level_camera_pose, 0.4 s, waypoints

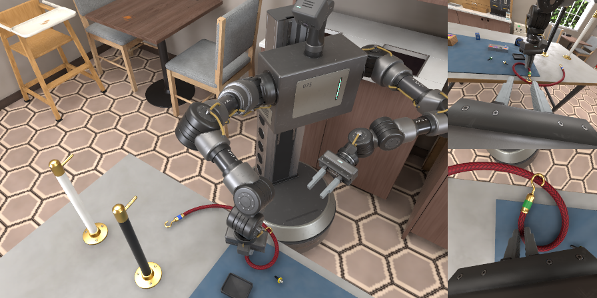R 33 946 499, 4 99 14, 96 0 -29, 11. L 248 834 632, -72 31 -62, -65 0 76, 36. Camera 969, -3 72 70, 100 4 0
R508736375504599514596500471011 L562709408428531438435500576036

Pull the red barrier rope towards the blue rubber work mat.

R510737376505599514595500470000
